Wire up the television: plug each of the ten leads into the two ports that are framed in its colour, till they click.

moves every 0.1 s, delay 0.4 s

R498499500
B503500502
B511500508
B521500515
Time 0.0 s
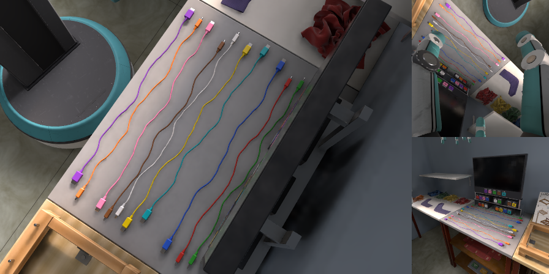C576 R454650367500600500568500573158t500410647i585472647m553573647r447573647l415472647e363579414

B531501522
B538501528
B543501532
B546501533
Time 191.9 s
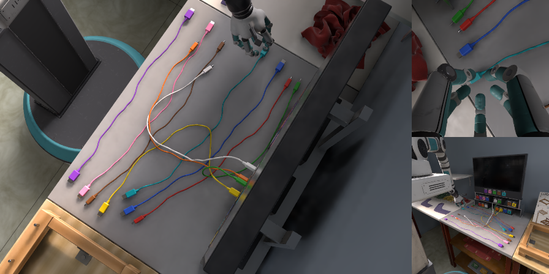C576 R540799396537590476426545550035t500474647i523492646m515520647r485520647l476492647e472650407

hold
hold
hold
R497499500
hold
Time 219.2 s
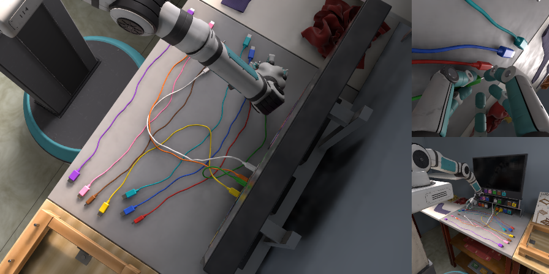C576 R548811380513579560571450550027t500479647i521493647m513517647r488518647l479494647e467695369

Ri495502500m497495500r504495500l508501499
Ri494502500m498497500l509501499
Rt500502499i496501497m498497497r503496497l508500496
Rt500506497i491503494m495493494r506492493l513501492
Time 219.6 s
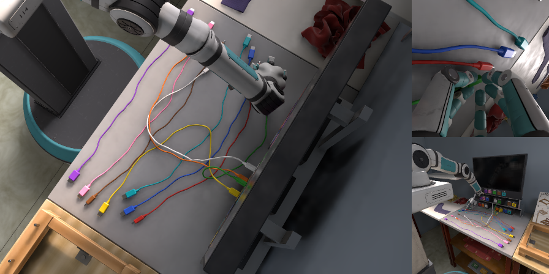C576 R548811380513579560571450550017t500479646i515495647m508511647r491512647l482496648e466696369

Rt500510495i486504490m492489491r509489490l517503489
Rt500510495i488505492m492490492l517502490
Rt500509496i488505492r507491493l517500491
hold
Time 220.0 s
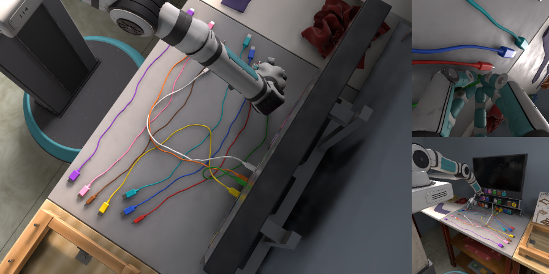C576 R548811380513579560571450550011t500480646i512496646m506508645r494508646l485498648e466696369

hold
hold
hold
hold
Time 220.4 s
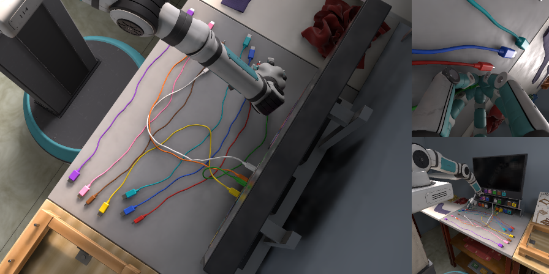C576 R548811380513579560571450550006t500482645i509494644m506505644r495506644l485500647e466696369

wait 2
R497490497t500509495i488507492m491490492r508490492l520499489
R496480494500501500500t500511494i486508490m490488490r510488490l522499487
R494470491501504500500i486508490m489488490l523499487
R490466489502507500500t500512494i486509490r510488490l523499486
R486464486502512499500m489489490
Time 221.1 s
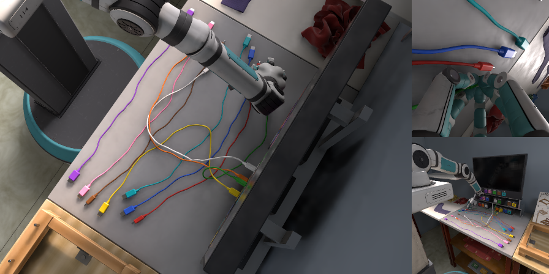C576 R548811380513579560571450550006t500483645i508494644m506505644r495505644l485500647e467694368

R483466485503515499500
R482471486504517499500
R481478487503518499500
R482482487503518499500
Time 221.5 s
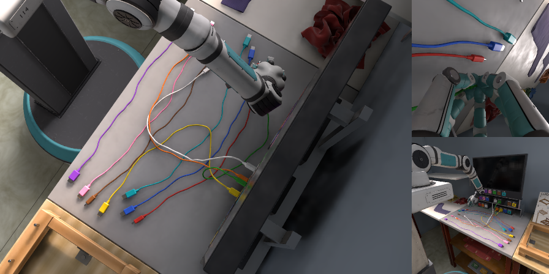C576 R546798375518578560574449543004t500483645i507493644m506504644r496504643l485500647e467674364

R482483487503517499500
R483484487503517499500
R484484487503518498500
R485485486503518498500
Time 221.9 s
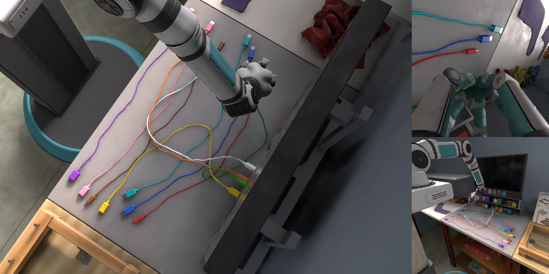C576 R539787369535575556582446520004t500483645i507493644m506504644r496504643l485500647e462656359

R485485485503518498500
R485485486503518497500
R486486485502518497500
R487487485501518497500t499512493i486509490l524498487
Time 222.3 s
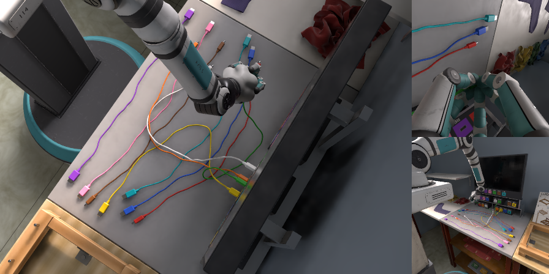C576 R533780363551571548583444495004t500483645i507493644m506504644r496504643l485500647e457645357

R487486485501518497500
R487486484502518497500
R488487484502518497500
R489488484501518496500
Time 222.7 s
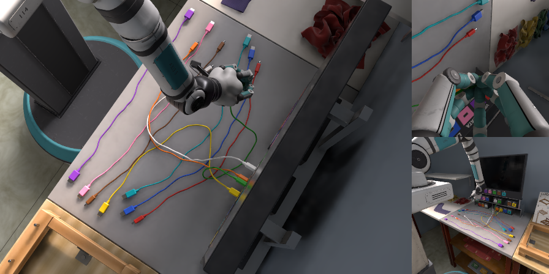C576 R527774356565567534576441471004t500483645i507493644m506504644r496504643l485500647e452637355

R489487484500518496500
R489487484500518497500t499513492i486509489m488488489
R489488484501518497500
R490488484500518496500
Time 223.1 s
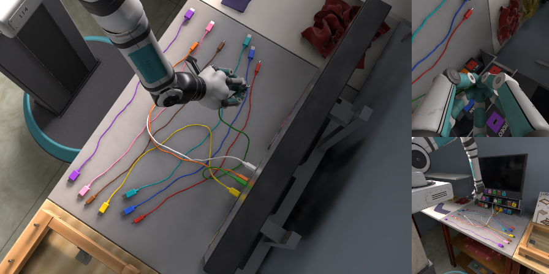C576 R523769349575564517562439451004t500483645i506493644m506504644r496504643l485500647e449631356

R490489484499518496500
R491489484499518496500
R491489483500518496500
R491489483499519497500t499513492l524497486
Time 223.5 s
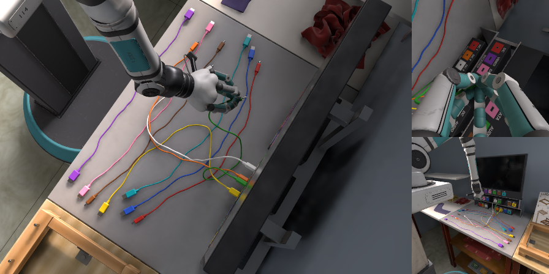C576 R519764341580560496544437436004t500483645i506493644m506504644r496504643l485500647e447627358

R492490483499519497500t499513492
R494491482498518497500t499513492
R495492481498518497500t499513492
R499494479498518497500t499513492
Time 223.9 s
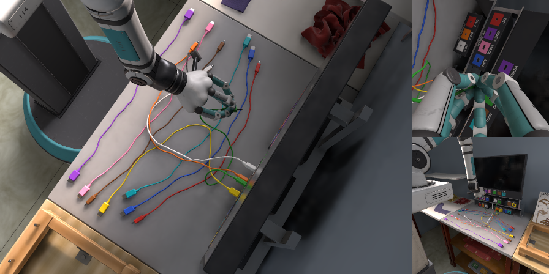C576 R515759333579555474521435427004t500483645i506493644m506504644r495504643l485500647e447625361

R504497477498517497500t499513492
R512502476498514497500t499513492l524496486
R517506477499511498500t499513492
R517507482499507499500t499513492
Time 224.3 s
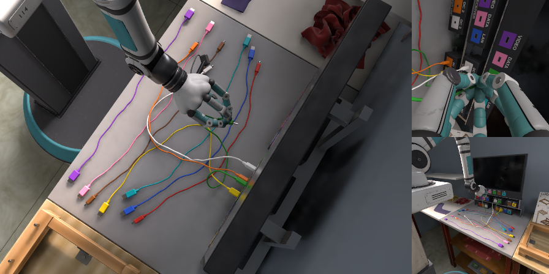C576 R513755324571551452498433426004t500483645i506493644m506504644r495504643l485500647e449624365

R513506488t499513493
R506503494t499513493
Rt499513492
Rt499513492
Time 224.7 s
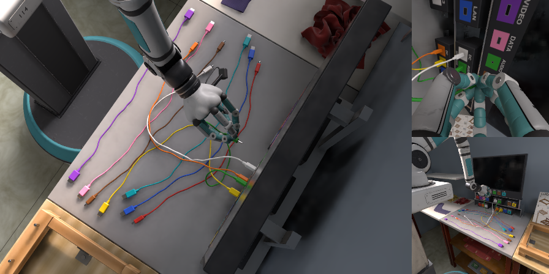C576 R519757314563548438482432429004t500483645i506493643m506504644r496504643l485500647e454630365

Rt499514492
Rt498513492
Rt498513492
Rt498514492
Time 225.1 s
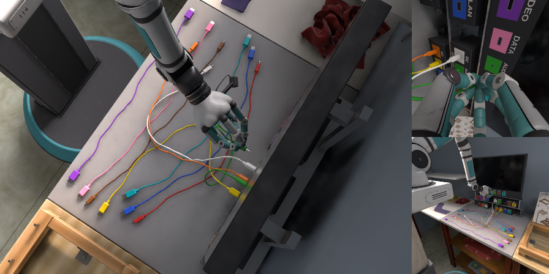C576 R522759312562547437481431430004t500483645i506493643m506504644r496504643l485499647e454632365

Rt498514492l524496487
R500498499501500501500t498514492
R502498497503500503500t498514492
R504497496504499505500t498514492
R505496495505498507500t498514492
R506496495506498507500t498514492
R506497495505499507500t498514492
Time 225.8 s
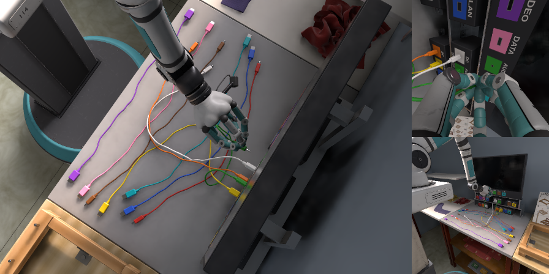C576 R522758311561549438482432429004t500483645i506493643m506504644r496504643l485499647e454631365

R505498495504499506500t498514492i487509490
R506497495504499505500t498514492
R505497495504499504500t498514492
R505497496503499504500t498514492
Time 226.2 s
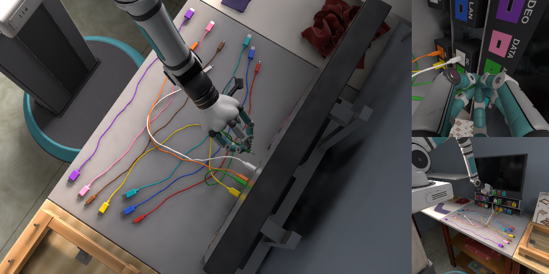C576 R525758310557560443491436424004t500483645i506493643m506504644r496504643l485499647e451628365

R505498496502499503500t498514492
R505498496t498514492
R504499496t498514492
R504499497t498514492
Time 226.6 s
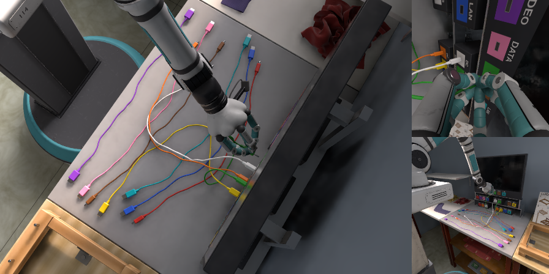C576 R528757308553567448497440420004t500483645i506493643m506504644r496504643l485499647e450627364

R503499497t498514491
R503499496t500513493l524503484
R502499496
hold
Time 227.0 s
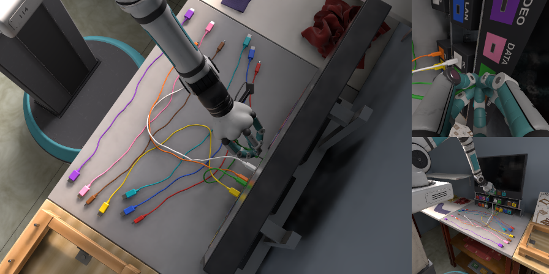C576 R530757307552568448498441420004t500483645i505493643m506504644r496504643l485499648e451627364

hold
hold
hold
hold
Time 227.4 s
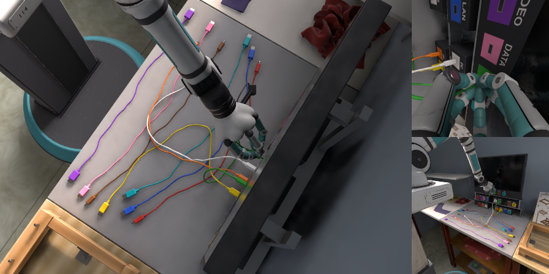C576 R532757306552568449498441420004t500483645i505493643m507504644r496504643l485500647e451628363

hold
R500499498
R501499498
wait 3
R501499497
